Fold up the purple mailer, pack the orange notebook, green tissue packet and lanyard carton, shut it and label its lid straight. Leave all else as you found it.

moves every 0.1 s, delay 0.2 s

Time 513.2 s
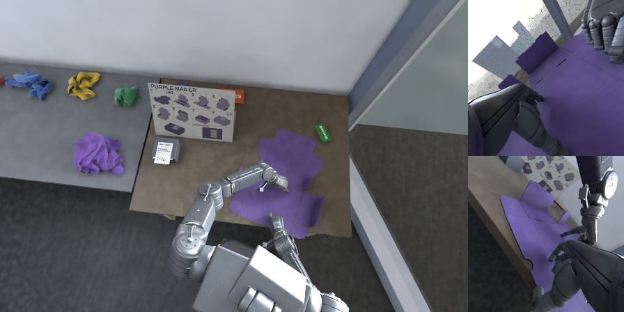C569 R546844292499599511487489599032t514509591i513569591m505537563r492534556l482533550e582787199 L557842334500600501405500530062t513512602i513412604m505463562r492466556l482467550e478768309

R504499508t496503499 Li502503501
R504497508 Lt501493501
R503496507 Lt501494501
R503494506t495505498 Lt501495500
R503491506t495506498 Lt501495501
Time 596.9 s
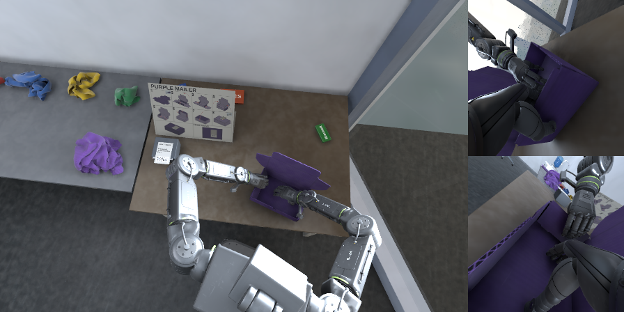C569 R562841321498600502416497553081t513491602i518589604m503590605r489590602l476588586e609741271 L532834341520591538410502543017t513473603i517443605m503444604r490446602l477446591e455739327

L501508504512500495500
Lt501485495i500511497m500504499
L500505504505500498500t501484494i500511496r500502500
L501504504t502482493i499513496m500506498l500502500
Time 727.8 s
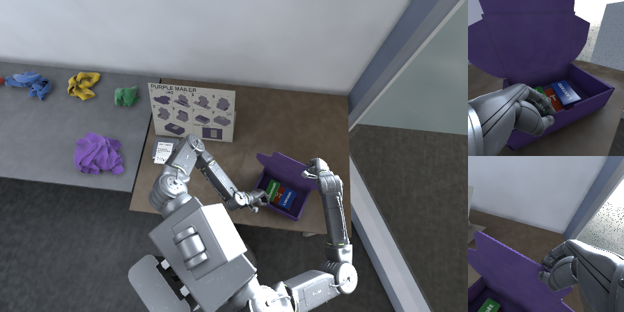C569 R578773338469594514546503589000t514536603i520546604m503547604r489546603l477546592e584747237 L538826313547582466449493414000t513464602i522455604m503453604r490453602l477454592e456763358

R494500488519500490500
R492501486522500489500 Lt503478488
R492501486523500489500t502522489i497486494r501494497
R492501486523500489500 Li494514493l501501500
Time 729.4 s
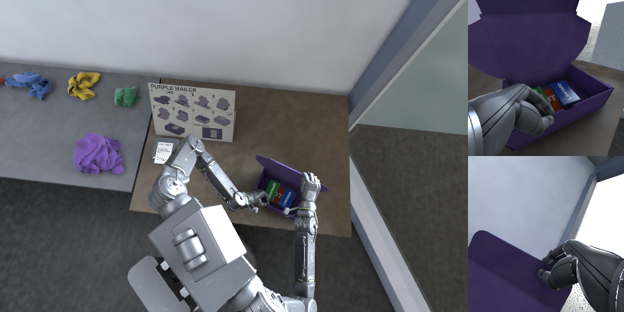C569 R574776330505553584526418551000t515539602i518549605m504547604r490545602l478548592e559777208 L538826313547582466449493414000t513464602i520454604m503453604r490453602l478454592e456763358

R503534506523501489500
R502532505521501490500t499515492i501482492m500492496r501493497e459515539
R501524503516501493500t500517491i503484493l500498499e472509530 Lt504478487m500506496l501501499
R499513499e484505516
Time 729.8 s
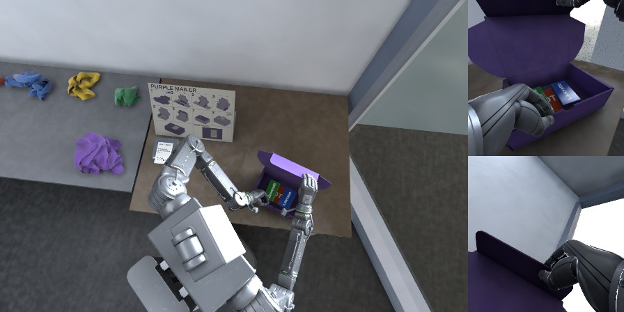C569 R575783332510530595513405529000t514538602i514548605m504548604r490547603l478548592e542787215 L538826313547582466449493414000t513464602i520454604m503453604r490453602l478454592e456763358

R497498495499501502500t500520490i495484492m501494497
R495487491490501506500i493484492r500494497 Lt504477488i497517491m501506497l501499500
R494480490483501509500
R494479489479501511500t501522489i496485493m500495498l500501500
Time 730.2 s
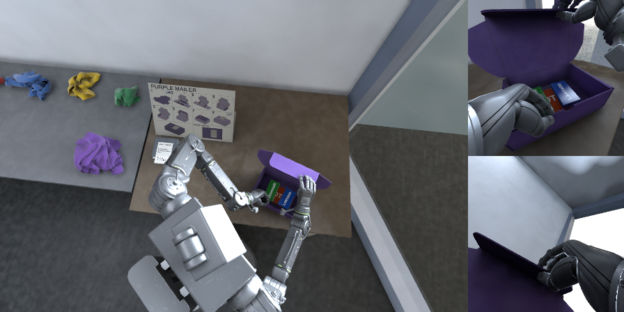C569 R575787332512520597509402519000t513535603i523545604m504547603r490547602l478547591e535789221 L538826313547582466449493414000t514464602i520454604m503454604r490453602l478454592e456763358

R495480489478500512500i501488494 Li500515493l499499500
R496482490478500512500 Li500514493l498500500
R496488492484500509500i496485492 Li502513494
R497493495
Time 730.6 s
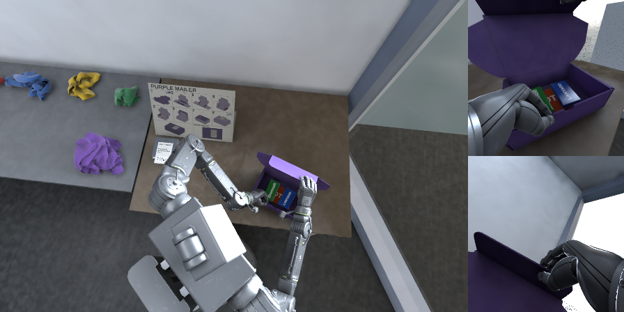C569 R573781329508542590520410540000t513536603i520546605m504546604r489546602l478547591e542786210 L538826313547582466449493414000t514464602i514454604m504453604r490453602l478453592e456763358

hold
Rt503520489i501487494 Li499516492r500501500l500501500
hold
hold
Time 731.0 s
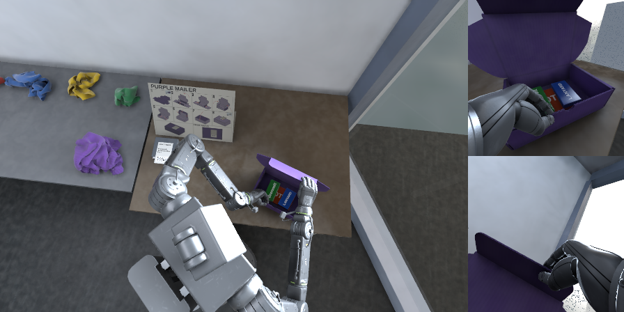C569 R572779327506552585525417549000t512536603i514546604m504547604r489546602l478548591e552781205 L538826313547582466449493414000t514464602i518454604m504453604r490452603l477453592e456763358

hold
hold
R500500499
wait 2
Lt501488495i500508497m500503499r500501500
Lt500501500i500501500m500501500r500501500
Li500499500m500499500r500499500l500499500
Lt500501500i500499500m500498500r500498500l500498500
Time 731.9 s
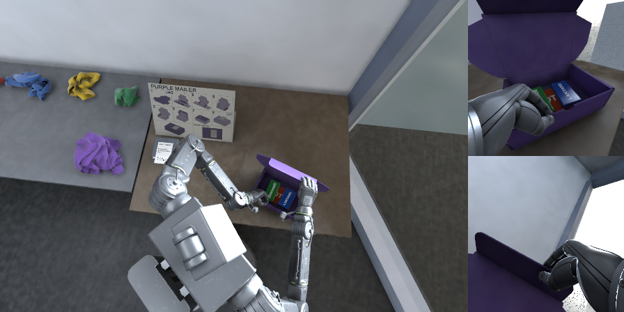C569 R572779327506552585525417549000t512536602i515546604m504547604r489546602l478548591e552781205 L538826313547582466449493414000t514464602i517454604m504453604r489452603l477453592e456763358

Li500499500
hold
Lt500503500i500497500m500497500r500497500l500496500
Lr500497500l500497500
R500500499 Lm500499500
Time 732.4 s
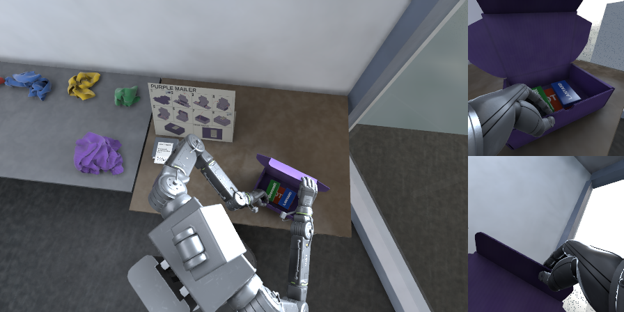C569 R572779327506552585525417549000t512536602i515546604m504547604r489546602l478548591e552781205 L537826313547582466449493414002t514466603i517451605m504451604r489450603l477451592e456763358

Lt500504501m500499500r500497499l500495500
L500493499t499508501i501495500m500495500r500494499l500493500
L499483499t499508502m500495501l500493500
L499472499t499508501i501494501m500494501r500495500l500494500
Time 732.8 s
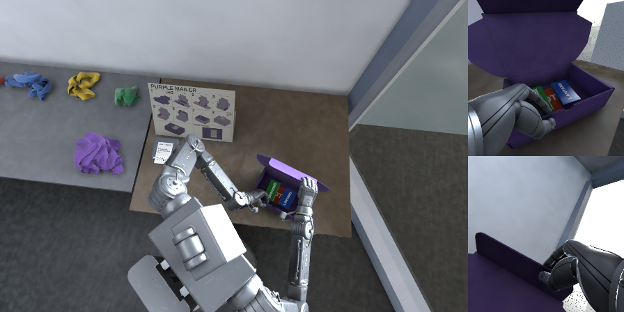C569 R572779327506552585525417549000t512537602i515546604m504547604r489546602l478548591e552781205 L538826313547582466449493414008t514469603i517449605m504449604r489447603l477447592e456763358

L499466499t500507501i500494501m500495501r500496500l500495500e500487510
L492463506504500500500m500496500e495483513
L480463519510501500500e483477517
L466467533516502500500t500503500i500498500m500497500r500498500l500498500e467472519
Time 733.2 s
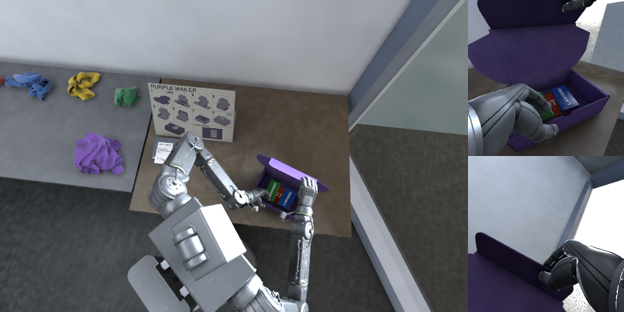C569 R572779327506552585525417549000t512537602i515546604m504547604r489546602l478548591e552781205 L537818313547582466449493414026t513480605i518441606m504441605r489440602l477438592e455761360

L457473543519503499500m500498500e454468519
Rt502520490i502486494m500494497r501496498 L454478550521503499500t500504500i500496500m500497500r500496500l499496500e446466516
L455481555522503499500r500497500e444463512
L459482558523503500500t500504500i500496500m500496500r500496500l500496500e446462508
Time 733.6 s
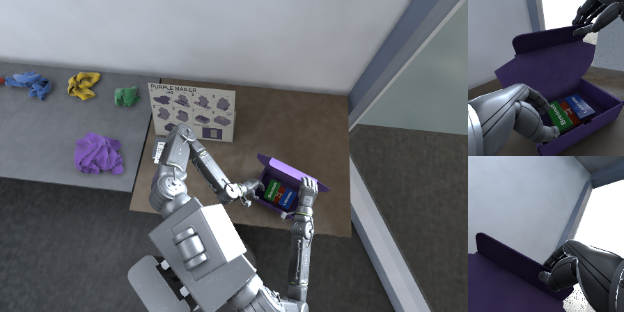C569 R572779327506552585525417549000t512537602i515546604m504547604r489546602l478548591e552781205 L528809323547586478448507415032t513483605i517439606m504438605r489438602l477436592e448753365

L463482561524503500500t500503500r500497500e449462504
L471481563525502500500t500504500i500497500m500496500r500497500l500497500e457465501
L480481564525502501500t500504500i500496500m500496500r500496500l500496500
L495481563526502502500t500504500i500496500m500496500r500496500
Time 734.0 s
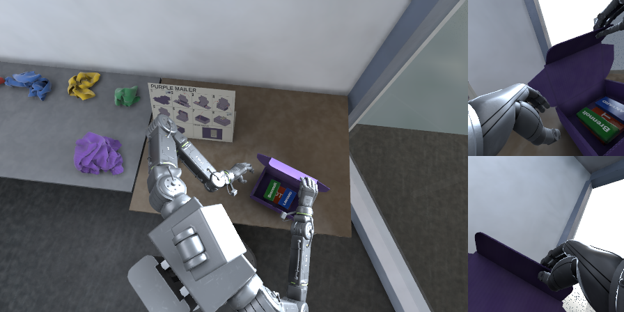C569 R572779327506552585526417549000t513536603i520546605m504546604r490546602l478548591e552781205 L516803342547588498445527421041t513487605i518434606m504434605r489433602l477432592e431742368

L512482561526502503500t500504500i500496500m500496500r500496500l500497500
L529489553526501504500
L543501541525501505500e540513509
Rt502521490i496486493r501497499 L542508527521501504500e545518507
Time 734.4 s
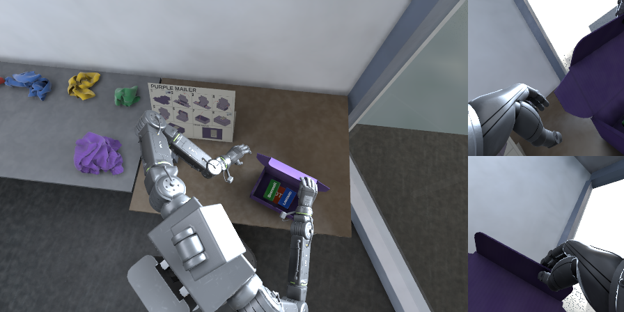C569 R572779327506552585526417549000t513536603i520546605m504546604r490546602l478548591e552781205 L515798363546587521442546433050t512492605i518429606m503429605r489429602l477427592e423734369

L530508514
hold
hold
hold
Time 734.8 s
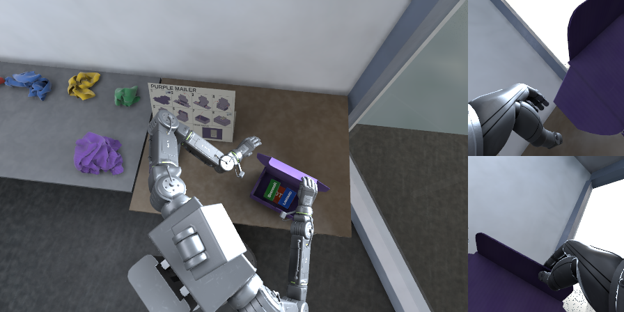C569 R572779327505552585526417549000t513536603i514546604m504547604r490546602l478548591e552781205 L526799372543583537440556443052t512493605i518429606m503428605r489428602l477427592e434738371

hold
hold
hold
L509505498501501500500
L518510497501502500500
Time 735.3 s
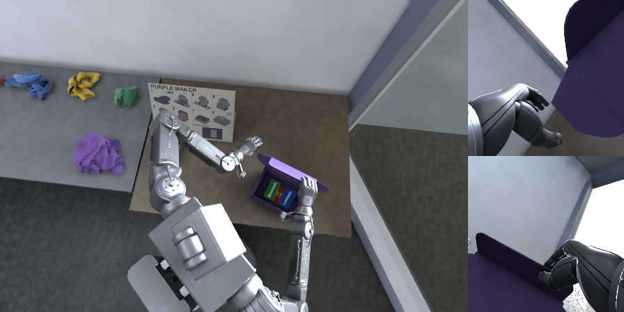C569 R572779327506552585525417549000t512536603i514546604m504547604r490546602l478548591e552781205 L527799372543582538440557445052t512493605i518429606m503428605r489428602l477427592e435738371

L521510494501503500500
L517506491
L508502487
L501500484
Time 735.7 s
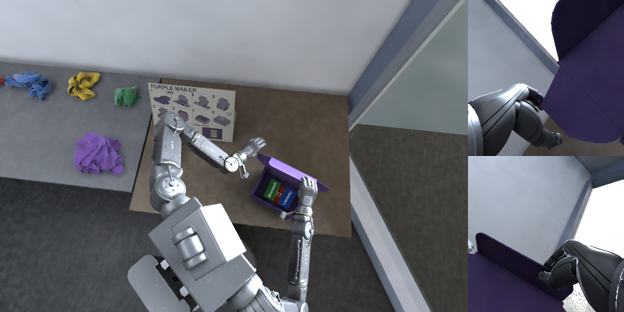C569 R572779327506552585525417549000t512536603i514546604m504547604r490546602l478548591e552781205 L532802372543582538439558446052t512493605i518429606m503428605r489428602l477427592e439740371

L497500482
L497500481t502500500
L497500480499499499500
L498499480499497498500t505500500
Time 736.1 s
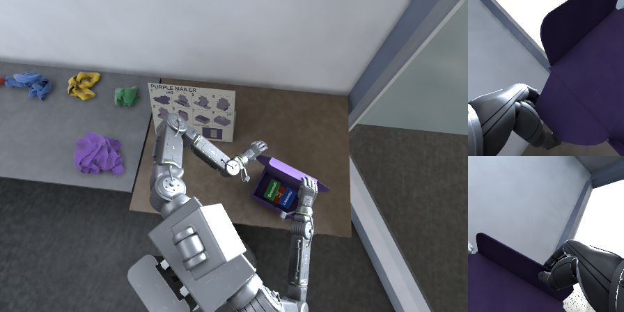C569 R572779327506552585525417549000t512536603i514546604m504547604r490546602l478548591e552781205 L532802368544582538438558447052t510493604i518429606m503428605r489428602l477427592e441742370

L497499480496492495500e504518492
L497499481494487491500t507500500e503525488
L499499483489484489500t508500500e502528486
L502499486485485489500e499526486
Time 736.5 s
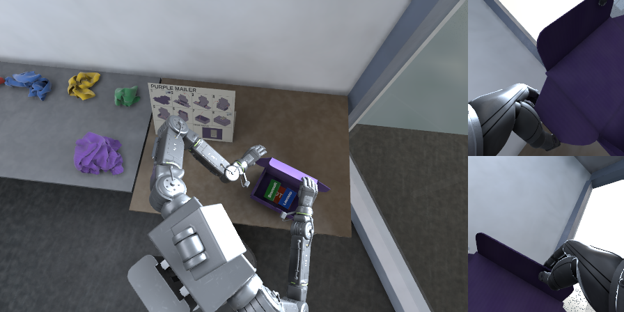C569 R572779327506552585525417549000t512537603i514546604m504547604r490546602l478548591e552781205 L531802362544581538442558443052t509494604i518429606m503428605r489428602l477427592e442745369

Ri502484493r500498499 L505498489481488490500t508498501e495521488
L506498492479493491500e490515490
Rt503520489i500486493 L507498495478497492500e487508493
Ri495490495 L508498497477502492500t504498500
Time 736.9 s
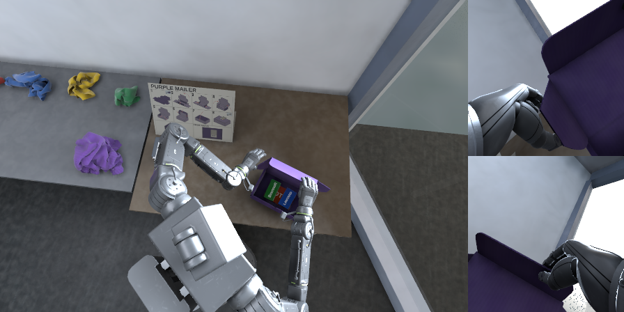C569 R572779327506552585526417549000t513536603i520546605m504547604r490546602l478548591e552781205 L532802358547582532457553427053t513494604i518429606m503428605r489428602l477427592e441753365

L509499498476505493500
Ri500486494 L510499498476508493500t503499500
L510499498477509494500
L510499498477510494500t502500500
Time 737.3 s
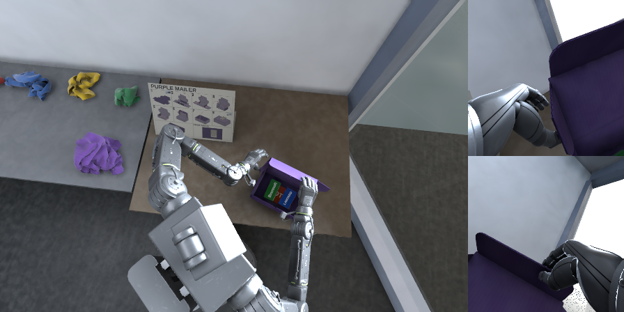C569 R572779327506552585526417549000t512537602i517547605m504547604r490547602l478548591e552781205 L535802356554584511459537416051t514492605i518429606m503428605r489428602l477427592e437754364

Rt503520490i496488495 L511499498477510495500
L514499497477510496500t500499500i500501500m500501500r500501500l500501500
L516498496480507497500t500495500
Rt504521489i498485493m500492496 L516498496485505497500t500488499i500504499m500503499r500505500l500504500
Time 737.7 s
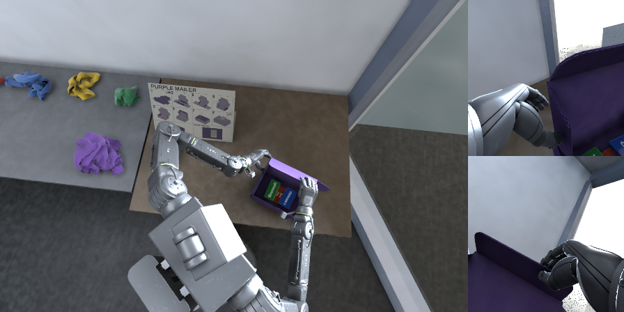C569 R572779327506552585526417549000t513537603i519547605m504547604r490547602l478548591e552781205 L539802355558580484452518414051t513492605i518429606m503428605r489428602l477427592e434750366

L512498496491502498500t502479497i500509499m500506499r500504500
L507499497t503477496i500511499m500507499r500506500l500505500
Ri501483492 L504500497498500500500t504475493i500514498m500510499r500505500l500504500
L502500497t504482495i500511498m500509499r500508500l500508500
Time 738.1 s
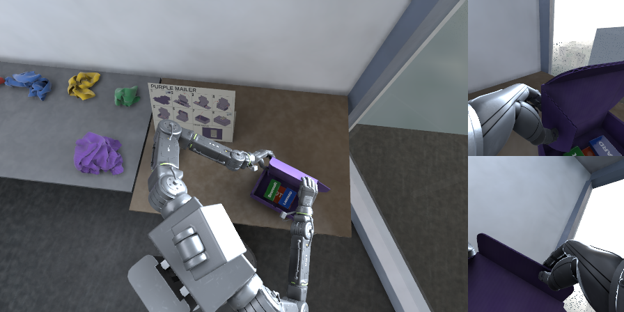C569 R572779327506552585526417549000t512537602i515547605m504547604r490547602l478548591e552781205 L543802353559575469447506415034t511481603i518435605m504433605r489432602l477431592e436748367

L501501496499499500500t503484494i500513497m500507499
L501501495t502490497i500513497m500506499
L501501495t502489496i499516496m500509498r500506500l500506499
Lt502490496i499516496m500509498
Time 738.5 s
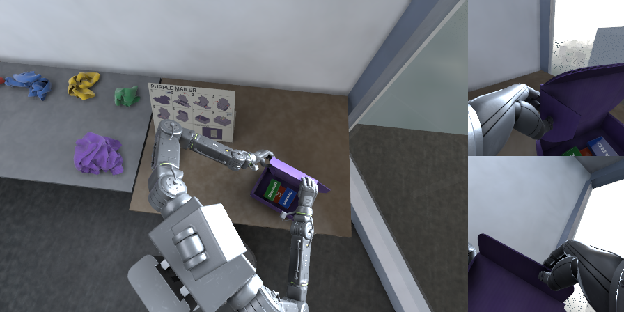C569 R572779327506552585526417549000t512537602i516547605m504546604r490546602l478548591e552781205 L544802353559574468448505415011t512465600i518441604m503441604r489440602l477439592e436748367

L502501497t502489496m500509499r500505500l500505500
L502501498t502488495i500514496r500504500l500503500
L503501499t501487494i500514496m501507499r500504500l500503500
L502501500t501487494m501507498l500503500
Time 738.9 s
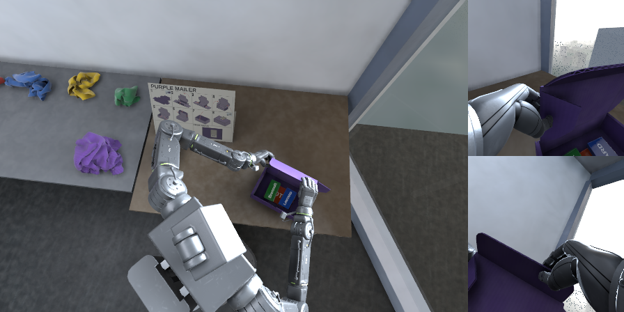C569 R572779327506552585526417549000t512537602i516547605m504546604r490546602l478548591e552781205 L544802353559574468448505414005t513463600i517446604m503446604r489446602l477445592e437749366

L502501500t500487494i500513496r500503500l500503500
L502500501t500487494i500513496m500506498l500503500
L502500501r500502500
L502500501t500485493r501504498
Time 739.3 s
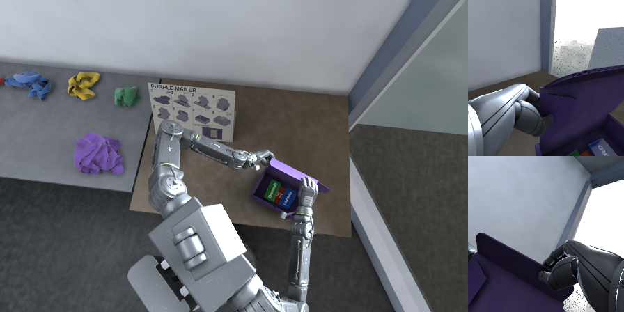C569 R572779327506552585526417549000t512537602i516547605m504546604r490546602l478548591e552781205 L545802354559574468448505415000t513462600i517449604m504449604r489449602l477448592e437749367

L502501501500500501500t500484492m500505499l500502500
Rt505521489r499499500 Lt500483492
Li501512496m500506498r500501500
hold
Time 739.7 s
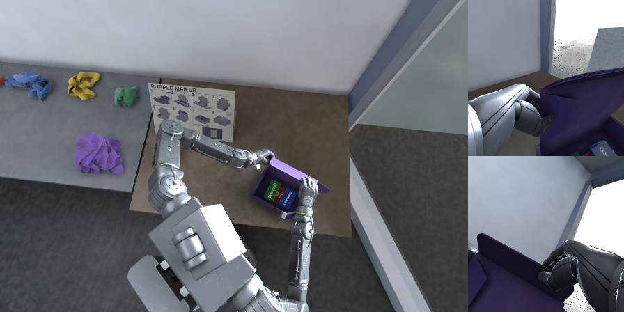C569 R572779327506552585526417549000t512537602i516547605m504546604r490546602l478548591e552781205 L545802354559574468448504415000t513463601i516451604m503450604r490452601l477451592e438749367

L501501499500500500500
Lt499482491l499501500
hold
hold
R500500499
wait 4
Lm501507497
hold
hold
R499499499500501500500t504515494i501487495m500495498
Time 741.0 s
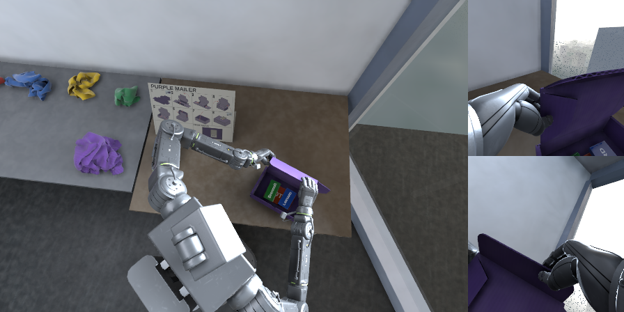C569 R572779327506552585526417549000t513537603i516547605m504546604r489547602l478548591e552781205 L545802355559574468448504414000t513463601i518451604m504451604r490452602l476452592e438749367

R499499499499502500500t501504499i500496499m500498500
R499499499499503500500t500499500i499501500m500501500r500501500l500501500
R499499499499504500500t500501499i499500499m500500499r500501500l500499500 Lt498483491
R499499499500504500500t500501499i499500499m500500499l500501500
R499498498500504500500
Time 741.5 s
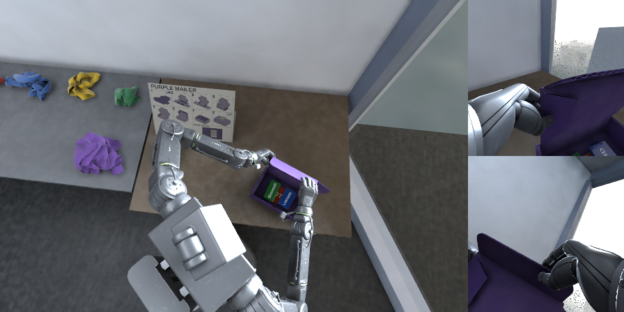C569 R572779327507553585526417549000t512535603i517548605m504548604r489547602l478548591e552781205 L545802355559574468448504414000t513463601i518451604m504450604r490452602l476452592e438749367

R495493492t500497500i499503500m500504500r500504500l500505500
R491487485500502500500t500495500i500504500m500505500r500505500l500505500
R487483477t500487501i501510501m500510501r500509500l499510500
R488479474t500485501i501512500m500512501r500512500l499512500
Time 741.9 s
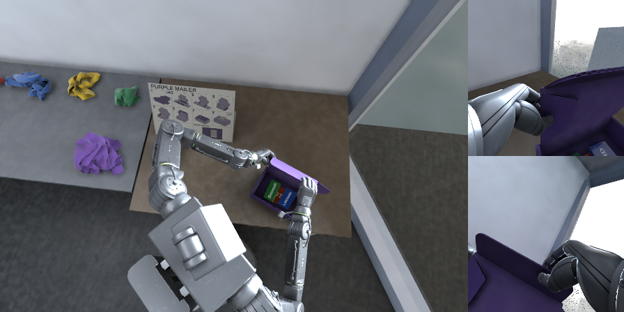C569 R572778327510553584528417548002t512534603i516549605m504549604r489548602l478550591e549783205 L546802354559574468448504415000t513463601i518451604m504450604r490452602l476452592e438749367

R504472476498500499500t500488501i501509500m500509501l500510500
R523466480496500498500t500497501i501501500m500501501r501502500l500502500
R544469483493499497500t500495500i501503500m500503500r501504500l500504500
R557477485492499496500m500502500r500503500l500503500
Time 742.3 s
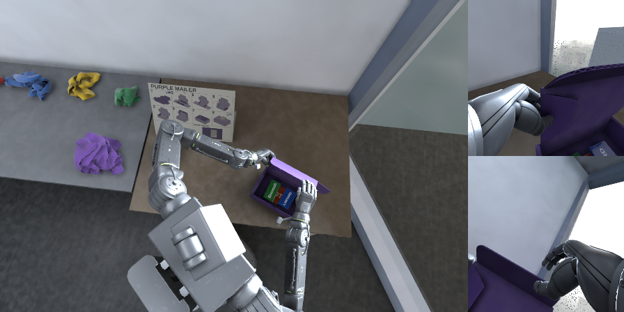C569 R570771319511554583529418549030t512519604i517561605m504562605r489561602l477563591e549781199 L545802354559574468448504415000t513463601i518451604m504450604r490452602l476452592e438749367

R564489488491499496500t500494500i500506500m500506500r500506500l500506500
R567499491490500496500t501497500i500502500m500502500r500502500l500502500
R566511496489500496500t501495500i500505500m500505500r500505500l500504500
R564521501488499496500t500497500i500502500m500502500r500502500l500502500 Lt497483492i498513495m500508497
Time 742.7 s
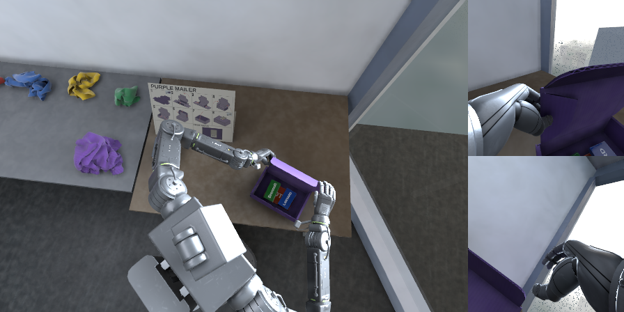C569 R586765315512560579525421556038t512514604i518565605m504565605r489565602l477567592e566767193 L546802354559574468448504414000t512463601i519451604m504450604r490452602l476452592e438749367

R556533509487498497500t500494500i500506500m500506500r500506500l500504500
R547542515486497497500r500504500
R534550521485497498500 Lt498482491i500514495m500509496l500501500
R523556524485496499500l500502500 L499502499
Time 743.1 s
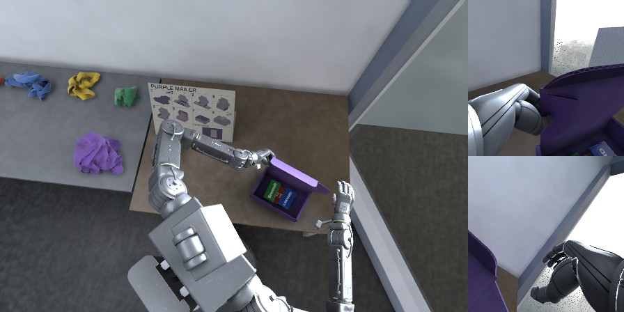C569 R605772316513569571521428566048t513509604i518570605m504570605r489570602l477571592e579753195 L546802354559574468448504414000t512463602i517451604m504451605r490452602l476452592e438749367

R511560525487497499500
R504559522488497499500
R499544515
R499525508
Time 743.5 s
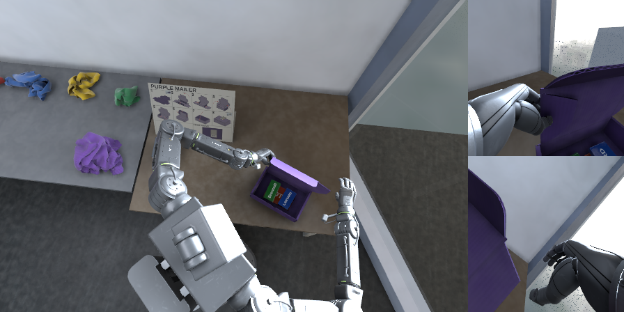C569 R613790323511579560518439577052t513507604i518572605m504572605r489572602l477574592e585748208 L546802354559574468448504415000t511463602i517451605m503451604r490452602l477453592e438749367

hold
R499503500
hold
hold
